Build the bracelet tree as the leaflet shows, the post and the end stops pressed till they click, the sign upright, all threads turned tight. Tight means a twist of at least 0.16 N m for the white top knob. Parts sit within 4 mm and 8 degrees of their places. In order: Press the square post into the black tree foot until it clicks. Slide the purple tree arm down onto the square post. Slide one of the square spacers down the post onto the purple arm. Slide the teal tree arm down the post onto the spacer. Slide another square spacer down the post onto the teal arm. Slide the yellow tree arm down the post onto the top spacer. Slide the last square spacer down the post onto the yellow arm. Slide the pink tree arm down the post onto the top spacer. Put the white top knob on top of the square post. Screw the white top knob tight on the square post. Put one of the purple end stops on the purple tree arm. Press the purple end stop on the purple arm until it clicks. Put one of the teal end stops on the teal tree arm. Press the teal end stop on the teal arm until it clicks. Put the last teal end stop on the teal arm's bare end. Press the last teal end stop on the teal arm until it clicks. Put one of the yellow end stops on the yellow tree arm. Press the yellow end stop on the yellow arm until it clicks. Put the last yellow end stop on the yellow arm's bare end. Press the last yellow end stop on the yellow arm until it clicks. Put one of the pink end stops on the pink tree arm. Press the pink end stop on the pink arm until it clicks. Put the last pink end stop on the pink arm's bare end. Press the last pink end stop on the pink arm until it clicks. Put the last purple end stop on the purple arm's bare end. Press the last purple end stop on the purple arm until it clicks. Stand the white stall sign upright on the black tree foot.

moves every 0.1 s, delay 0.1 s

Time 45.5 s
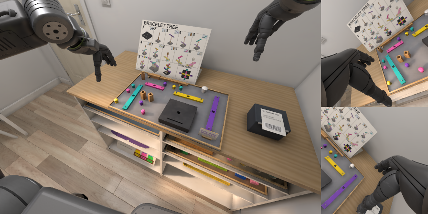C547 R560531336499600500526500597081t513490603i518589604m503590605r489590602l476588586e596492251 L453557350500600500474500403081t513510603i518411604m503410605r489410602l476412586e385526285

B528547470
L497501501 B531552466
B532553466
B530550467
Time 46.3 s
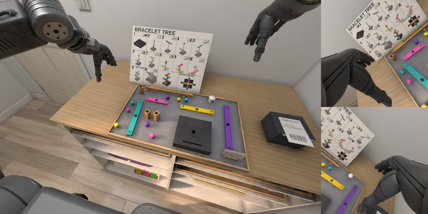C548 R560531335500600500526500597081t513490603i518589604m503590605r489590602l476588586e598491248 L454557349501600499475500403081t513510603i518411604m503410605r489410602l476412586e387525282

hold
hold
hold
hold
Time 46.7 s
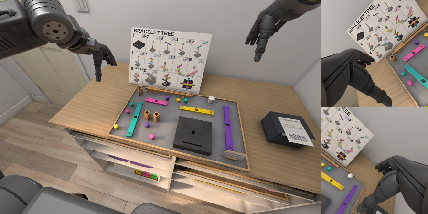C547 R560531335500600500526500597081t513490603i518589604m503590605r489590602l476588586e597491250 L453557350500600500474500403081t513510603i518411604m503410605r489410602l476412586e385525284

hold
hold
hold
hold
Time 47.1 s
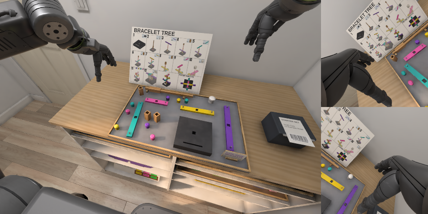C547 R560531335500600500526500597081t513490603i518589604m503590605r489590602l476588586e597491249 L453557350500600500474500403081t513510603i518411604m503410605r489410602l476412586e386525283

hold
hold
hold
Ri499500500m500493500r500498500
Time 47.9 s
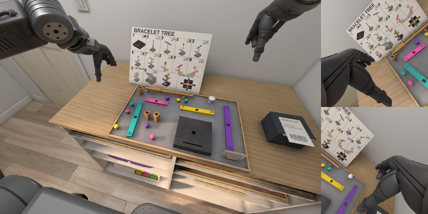C547 R560531335500600500526500597068t513490603i515589604m504552592r490554596l478564592e597491249 L453557350500600500474500403081t513510603i518411604m503410605r489410602l476412586e386525284

Rm501492480r501491470l503480464
Rm500499493r501499487
Rm500500498r500500496
hold
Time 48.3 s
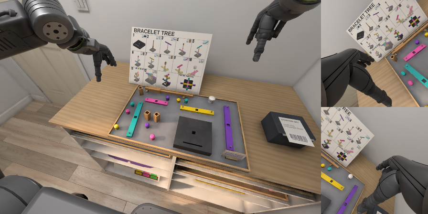C547 R560531335500600500526500597061t513489603i513589604m505537563r492534557l482532553e597491249 L453557350500600500474500403081t513510603i518411604m503410605r489410602l476412586e386525284

Rl500500498 Lr500502500
Li501500500m501500500r500521501l501508504
Li502500500r501546487l503534504
Rl500500498 Lm502500500r502550465l506552486
Lr502532455l505543464
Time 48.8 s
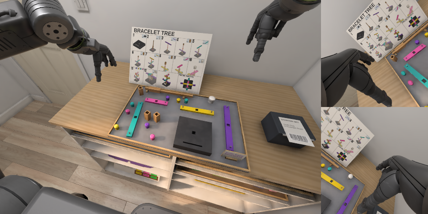C547 R560531335500600500526500597061t513489603i513589604m505537563r492534556l482532552e597491249 L453557350500600500474500403081t513510603i519411604m504410605r490434602l478425591e386525284

Ll503520463
Ll500503478
Lr500500496
R501500498500499501500t500503501i500492502 L502500500t500497501i500506501m500503500l500500497
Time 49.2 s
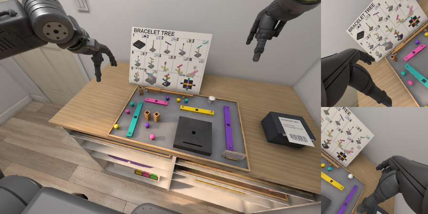C547 R560531335500600500526500597061t513489603i513589604m505537563r492534556l482532550e597491249 L453557350500600500474500403081t513511603i520411604m505410605r492466557l482468553e386525284

R504503494500496502500t500509501i500487501 L506503503t500491501i500512501m500509500
R509508489499492505500t500511501i500485501 L513509509501500501500t500489501i500514501m500512500
R517517480499484510500t500512500i500489500 L523517518501500503500t500489500i500512500m500512500
R525524472498477515500t500511500i500488500 L534525526501500504500t500489500i500511500m500512500e530485534
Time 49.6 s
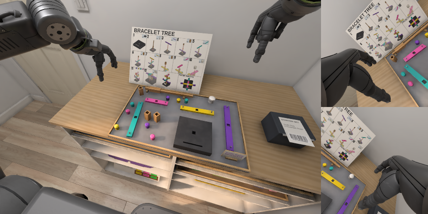C547 R561532334498600499522501598046t513497605i513576605m505537563r492534556l482532550e600493248 L455558351500600500475500403069t513503605i520423606m505419605r492466556l482468550e387524285

R531531465497471518500t500512500i500489500 L543531533502500505500t500488500i500511500m500512500e540486543
R534535461496468520500t500512500i500496500 L549536537502500505500t500486500i500510500m500512500e547495549
R534536459496467521500t500501500i500498500 L550538540502501505500t500489500i500505500m500507500
R534536459496466522500t500509499i501488498m500500498r500500498l501501499 L550539540502501505500t500497500i500504500m500505500
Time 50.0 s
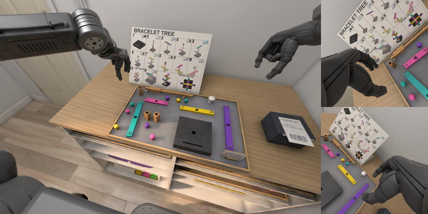C547 R568542324481598493492505600026t513512605i513564605m505537563r492534556l482532550e616509239 L466568361494600501475499403041t513488605i520436606m505434605r492466556l482468550e398520297

R532535461496467521500t499500500i500498500m500500499r500500499l501500500 L550538541503501505500t500497500m500503500
R529532465496470519500t500501500i500499500 L550538540503500504500t500497499i500504499m500503499r500500499
R522525473497476515500t500501500i499505500m500500501r500500501 L549537539503500504500t501488497i500506498m500506498r500500498l501499498
R515517481498483511500t500502500 L545537536503500504500t500498500i500501500m500501500r500500499l501500500e562518528
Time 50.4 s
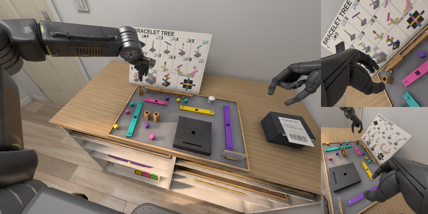C547 R578553311464591479456503590021t512515604i513560605m505537561r492534555l482533550e626528230 L482581375488599502474499403030t513482604i520441605m505439605r492466556l482468550e418521312

R508508489i500501500 L537535530t500502501i500497501m500499501r500500501e555519522
R503503494 L528532523503500502500r500500501l500500501
L516526512502500501500
L505519504
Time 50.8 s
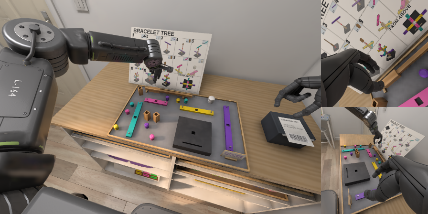C547 R582558306459587472443500582020t513517604i513562605m505537562r492534556l482532550e627532227 L495593386484599503474499403027t513480604i520440605m505440605r492466555l482468550e436527320

L499511500
hold
hold
L499500499
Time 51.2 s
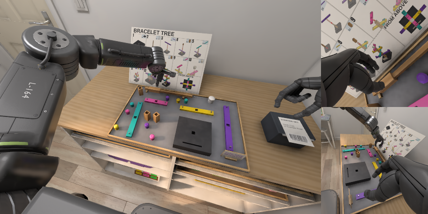C547 R582558306459587472443500582020t513517604i513562605m505537562r492534556l482532550e627532228 L497598387483599504474500403028t513481605i520440606m505440605r492466555l482467550e439530321

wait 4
R498499498 L498499499
hold
hold
hold
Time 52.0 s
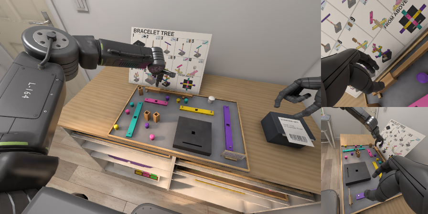C547 R582558305459587472443500582020t513517604i513562605m505537562r492534556l482532550e627532227 L497598387483599504474500403028t513481605i520440606m505440605r492466555l482467550e438530321

hold
L498503499
L498508499
L498517500
L498524500
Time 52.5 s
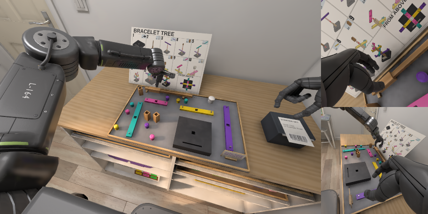C547 R582558305459587472443500582020t513517604i513562605m505537562r492534556l482532550e627532227 L497599387483598504474500403028t513481605i520440606m505440605r492466555l482467550e438530321

L498527500
L498526500
L499520499501501500500
L499513499
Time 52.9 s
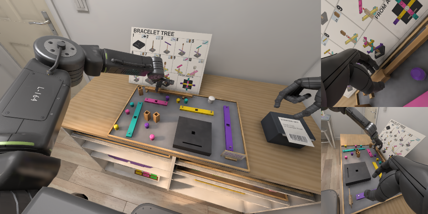C547 R582558305459587472443500582020t513517604i513562605m505537562r492534556l482532550e627532227 L496608387483598504474500403029t513481605i520440606m505440605r492466555l482467550e439535322

L499506499
L499502499500500500500
hold
Lt500496500i500504500m500503500
Lt500494500i500506500m500505500
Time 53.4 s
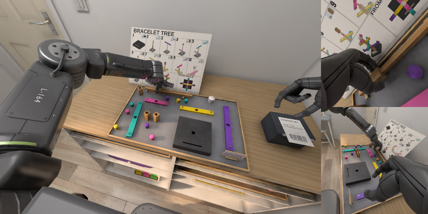C547 R582558305459587472443500582020t513517604i513562605m505537562r492534556l482532550e627532227 L496611387483598505474500404029t513481605i520440606m505440605r492466555l482467550e440537323

Lt500494500i500506500m500505500
Lt500495500i500506500m500505500
Lt499500500i500501500m500503500
Lt500491497i500505498m500504498r500500499l500500499
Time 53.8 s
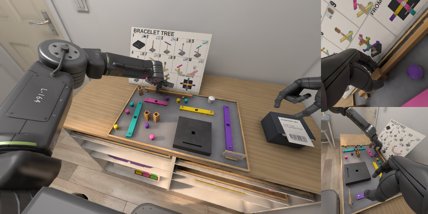C547 R582558305459587472443500582020t513517604i513562605m505537562r492534556l482532550e627532227 L496611387483598505474500404019t513477605i520445606m505445606r492466555l482467550e440537323

Lt501482494i499509497m500507497r500500497l500500498
Lt502476491i498512496m499509496
Ll501500498
Li498512496m499510496r500500498l501499498
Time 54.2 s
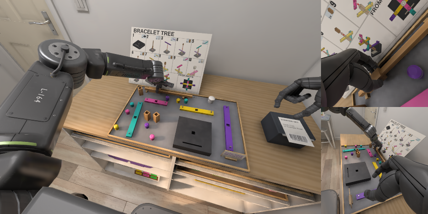C547 R582558305459587472443500582020t513517604i513562605m505537562r492534556l482532550e627532227 L496611387483598505474500404017t512475604i520446605m505446605r492466553l482467548e440537323

Lt503478492r500500498
Lr500500498l500500498
hold
Lr500500498l500500498
hold
L499497500e503498500
L498492500r500499498l500499498e501494499
L500483497500499497500e497490498
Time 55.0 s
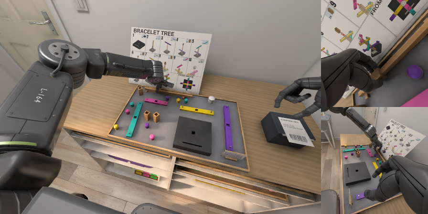C547 R582558305459587472443500582020t513517604i513562605m505537562r492534556l482532550e627532227 L496610387483598505474500404017t512475604i519446605m505446605r492466549l482466545e440537323

L505471491501498492500e491486497
L515466479501496484500
L525468466501494475500r499499499l500499500
L531474453501493468500
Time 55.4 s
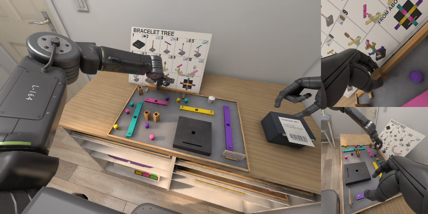C547 R582558305459587472443500582020t513517604i513562605m505537562r492534556l482532550e627532227 L498603385490599505476503403017t513475604i519446605m505446605r492465548l482466543e437532321

L531477443501494462500
L525476436500496460500
L518474431498500458500e450523484
L512474429495503458500e448527480
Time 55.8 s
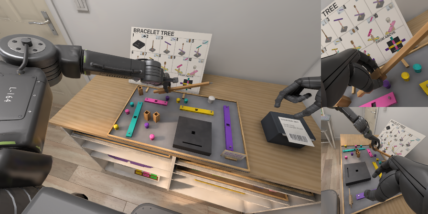C547 R582558305459587472443500582020t513517604i513562605m505537562r492534556l482532550e627532227 L510593366533594508487513402017t513475604i519446605m505446605r491465547l482465543e420535317

L511475429493506458500e454531479
L514480431490508459500
L521485434488510460500
L527491439486511461500
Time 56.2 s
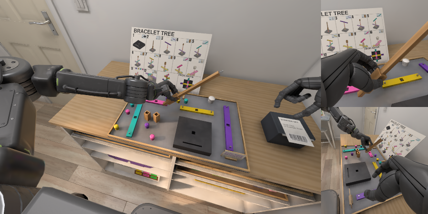C547 R582558306459587472443500582020t513517604i513562605m505537562r492534556l482532550e627532228 L517585343572569499487512402017t513475604i519446605m505446605r491465547l482465543e407547311

L532496444485511462500
L532501451486510466500e507572489
L529506458488509471500e512576485
R499499499 L521511470491506479500e511568481
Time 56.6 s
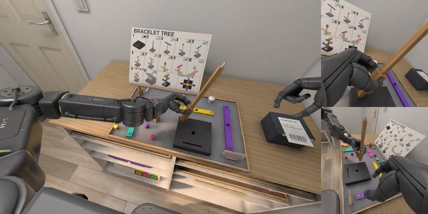C547 R582558306459587472443500582020t513517604i513562605m505537562r492534556l482532550e627533228 L528583325592534480478503402017t513475604i519446605m505446605r491465547l482465543e408568308

L511515484494503487500e507553480
L503514494497501493500e503535483
L499510499e500519489
Le500508495
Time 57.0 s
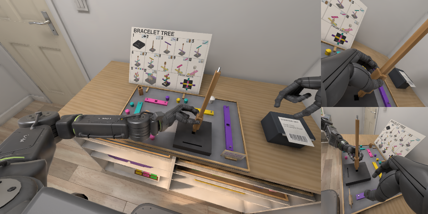C547 R582558306459587472443500582020t513517604i513562605m505537562r492534556l482532550e627532228 L532586319595519475474500403017t513475604i519446605m505446605r491465547l482465543e410581304

hold
hold
hold
L499500499
L499501500500501499500
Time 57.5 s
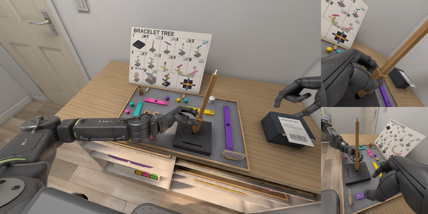C547 R582558306459587472443500582020t513517604i513562605m505537562r492534556l482532550e627532228 L532587319595518475475500403017t513475604i519446605m505446605r491465547l482465543e410583302

L499503500
L499505501501502498500
L499506501
L499507500
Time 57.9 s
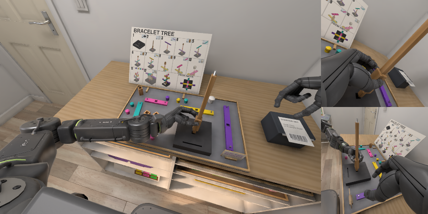C547 R582558306459587472443500582020t513517604i513562605m505537562r492534556l482532550e627532228 L532589320595517474473501404017t513475604i519446605m505446605r491465547l482465543e410583302

L499506500e501510494
L499507499e501511493
L499507499500498500500e502513492
L499507498500495500500
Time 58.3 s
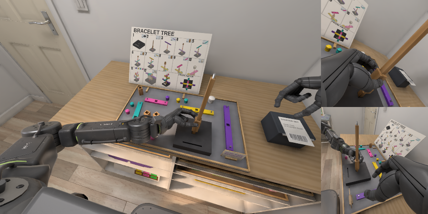C547 R582558306459587472443500582020t513517604i513562605m505537562r492534556l482532550e627532228 L531591320595516473473501404017t513475604i519446605m505446605r491465547l482465543e410587299

L499506498500493500500
L499505498500492499500
L499504498500493499500
hold
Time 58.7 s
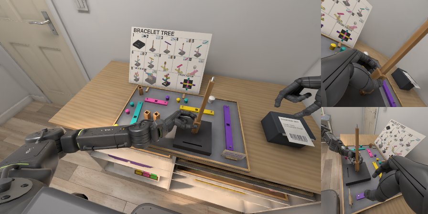C547 R582557306459587472443500582020t513517604i513562605m505537562r492534556l482532550e627532228 L531593320597516480480501402017t513475604i519446605m505446605r491465547l482465543e411591297

hold
hold
hold
Lt504469486i498517494m500515493r500499500
L500501499t505466484i498519493m500517492
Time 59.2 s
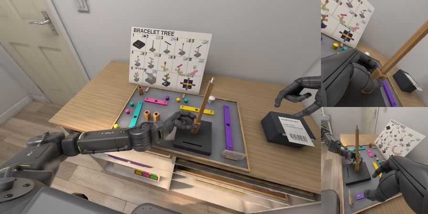C547 R582557306459587472443500582020t513517604i513562605m505537562r492534556l482532550e627532228 L531593320597516483482502402017t513475604i519446605m505446605r491464547l482465543e411593295

L500503500500501501500t505466482i498520492
L500505500t505465482m498517492
L499506500
L499507500
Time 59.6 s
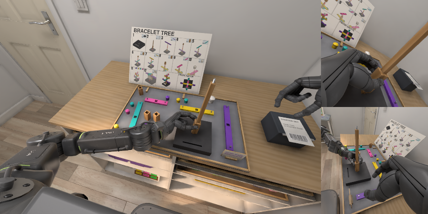C547 R582557306459587472443500582020t513517604i513562605m505537562r492534556l482532550e627532228 L532594320597516482482501402016t514475604i522447605m508446605r491464547l482465543e411593295

L499508500501500500500
L500508499
L500508499
L500509499
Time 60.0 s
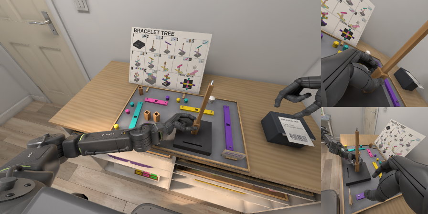C547 R582557306459587472443500582020t513517604i513562605m505537562r492534556l482532550e627532228 L532596320597516482481502402016t516475604i522446605m508446605r491464547l482465543e411594294

L500511500
L500512500
L500512500
L500512499
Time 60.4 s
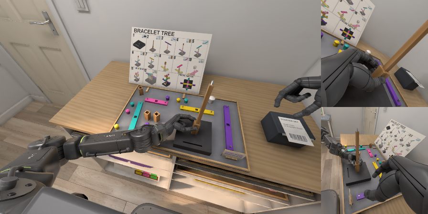C547 R582557306459587472443500582020t513517604i513562605m505537562r492534556l482532550e627532228 L532598320597516482481503402016t520474604i523446606m508446605r491464547l482465543e412596293

hold
hold
L500507500
hold
hold
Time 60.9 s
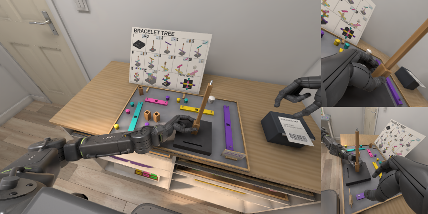C547 R582557306459587472443500582020t513517604i513562605m505537562r492534556l482532550e627532229 L532599320597516482481503402016t521474604i523446606m508446605r491464547l482465543e412597292

L500503499
L500500499
L500496499
L500494499
hold
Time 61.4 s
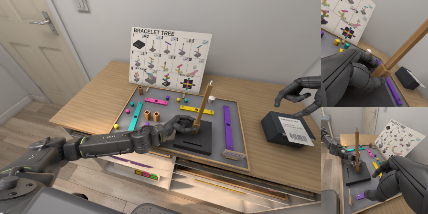C547 R582557306459587472443500582020t513517604i513562605m505537562r492534556l482532550e627532228 L531599320597516482481502402016t519474604i522446605m508446605r491464547l482465543e411596292

hold
hold
L499499499
Lt501465482i495519493
hold
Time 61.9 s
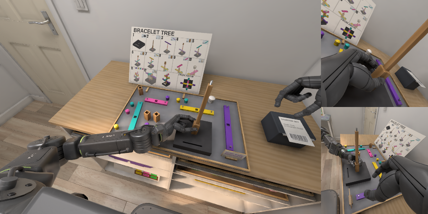C547 R582557306459587472443500582020t513517604i513562605m505537562r492534556l482532550e627532228 L531598320597517482482502402016t518475604i522446605m508446605r491464547l482465543e411596292

hold
hold
Lt502466483m497516492
Lt501483494i500509497m498508497
Lt500501500i501500500m501500500
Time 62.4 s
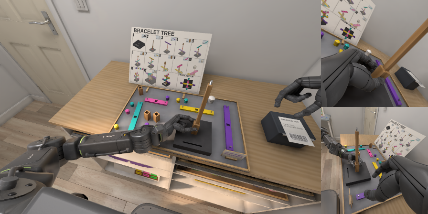C547 R582557306459587472443500582020t513517604i513562605m505537562r492534556l482532550e627532228 L531598320597517482481502402016t517474604i518446606m506446605r491464547l482465543e411596292

Li500499500m501499500
Lt500501500i499498500m501499500
Lt500501500i499498500m500498500
Lt500502500i499497500m501497500
Lt497508499i500493499m500492499r500500502l500500502
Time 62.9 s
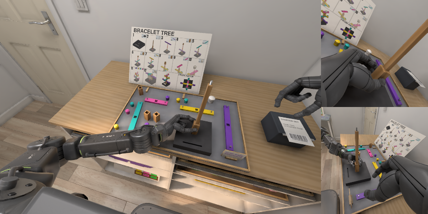C547 R582557306459587472443500582020t513517604i513562605m505537562r492534556l482532550e627532228 L531598320597517482481502402022t518477605i518443606m507443606r491464547l482465543e411596292

Lt496507500i501495500m499494500r500502505l500502504
Lt496504500i501497500m499497500r500501503l500501503
Lm498500500r500501505l501502504
R498503502501497500500 L496499500r500501504
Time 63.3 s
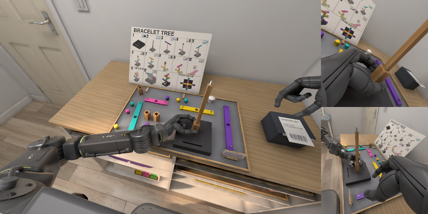C547 R582557306459587472443500582020t513517604i513562605m505537562r492534556l482532550e627532228 L531598320597517482481502402034t514484604i519438606m507437605r491465551l481466546e411596292

R496510507501494499500 L491497501t499500500
R493523516503487498500 L481492504501500503500l500500501
R489537526505480496500 L469485507504500507500r500500501l500500501
R486549534507474495500 L465472512507500514500
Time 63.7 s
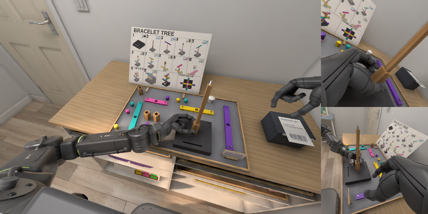C547 R581560308462587470438499578020t513517604i513562605m505537562r492534556l482532550e626532232 L529598320597517482481502402034t513484604i519438606m505438605r491466555l482467549e409594292

R484557540509470494500e481507564 L468459515511500522500
R483560542510469494500e475512569 L474447517512500528500
R484560541510469494500e470517568 L477442516513500532500
R486556536509472494500e469520559 L475439513512502532500
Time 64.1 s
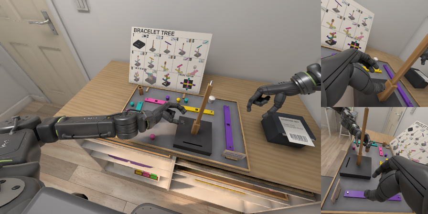C547 R577580322479592468414498551020t513517604i513562605m505537562r492534556l482532550e619535256 L518584326589543486481509402034t513484604i519438606m505438605r491466555l482467550e399566302

R488551529507478495500 L471439510510504531500
R491541519505485497500 L466440507507507527500
R495530508503492498500 L462443505504510523500
R499517501 L461448503501515518500
